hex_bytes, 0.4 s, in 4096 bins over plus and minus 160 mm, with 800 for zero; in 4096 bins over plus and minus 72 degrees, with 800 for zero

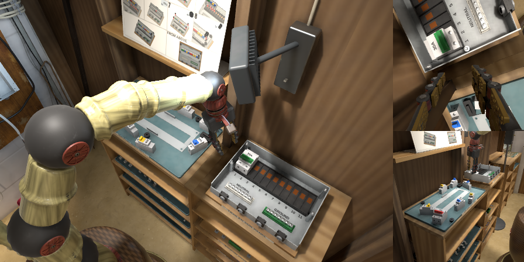R 95 799 566, 23 97 0, -85 20 -48, 53. Base. Camera 919, -1 79 61, 100 1 0

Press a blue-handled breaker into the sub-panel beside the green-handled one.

68E8977FF82479D9B7987800800800
